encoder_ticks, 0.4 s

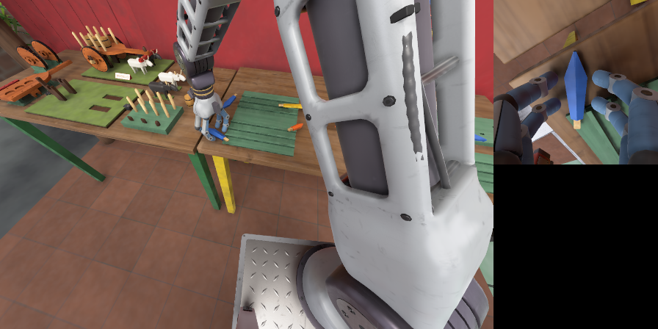R joints -40 36 98 -2 49 76, 744 361 860, -2 -5 -100, 83 -56 2, 39, tips 18 -28 147, 18 27 146, -18 28 147, -18 -27 146. Torso joints 339. Base. Camera 306 197 1299, 56 6 -83, 10 -100 0
1591,2452,3162,2023,2607,2911,39,18,-28,147,18,27,146,-18,28,147,-18,-27,146,339,0,0,2048

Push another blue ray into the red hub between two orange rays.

1591,2452,3162,2023,2607,2911,25,18,-20,147,18,20,146,-18,20,147,-18,-20,146,339,0,0,2048
